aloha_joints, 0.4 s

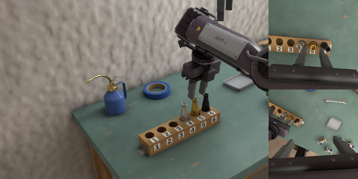R joints -43 146 46 82 -84 39 125, 540 -287 351, 0 0 -100, 0 -100 0, 110. L joints 69 -17 -47 35 -82 -53 90, 583 -127 132, 17 -11 -98, -54 -84 0, 34. Torso joints 802. Camera 345 668 630, 44 -75 -49, -89 -45 -10
[1.205, -0.291, -0.819, 0.605, -1.428, -0.931, 1.572, 0.31, -0.746, 2.548, 0.811, 1.429, -1.462, 0.676, 2.182, 1.00, 0.802]

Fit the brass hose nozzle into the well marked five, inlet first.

[1.383, -0.253, -1.181, 0.653, -1.463, -0.516, 1.778, 0.31, -0.744, 2.550, 0.811, 1.428, -1.465, 0.678, 2.181, 1.00, 0.801]
